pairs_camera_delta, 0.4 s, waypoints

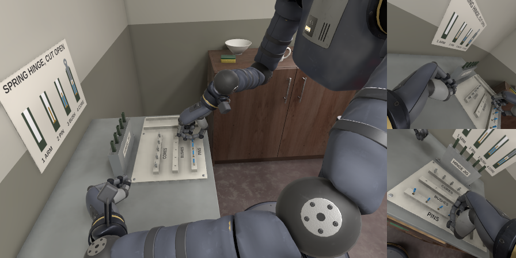R -6 38 782, 2 82 57, -100 4 -3, 0, tips 17 39 102, 20 51 103, 7 44 72, -10 40 64, -21 39 58. L -168 126 576, 32 -24 92, 94 17 -29, 0, tips 14 -39 123, 22 -48 125, 4 -49 125, -12 -51 122, -28 -53 110. Base. Camera 499, -3 -81 -58

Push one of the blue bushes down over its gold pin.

R: position x=+3 y=+16 z=+15 rotation rx=+0.7 ry=+0.3 rz=-0.5 thumb thumb_x=+0 thumb_y=-2 thumb_z=+5 index index_x=-1 index_y=+3 index_z=+5 middle middle_x=+0 middle_y=+0 middle_z=+0 ring ring_x=+0 ring_y=+0 ring_z=+1 little little_x=+1 little_y=+0 little_z=+1 | L: position x=-2 y=+0 z=+1 rotation rx=+0.0 ry=-0.1 rz=-0.3 thumb thumb_x=+1 thumb_y=-3 thumb_z=+0 index index_x=+0 index_y=-2 index_z=+0 middle middle_x=+0 middle_y=+0 middle_z=-1 ring ring_x=+0 ring_y=+0 ring_z=+0 little little_x=+0 little_y=+0 little_z=+0 | base forward=+0 left=+0 turn_left=+0.0
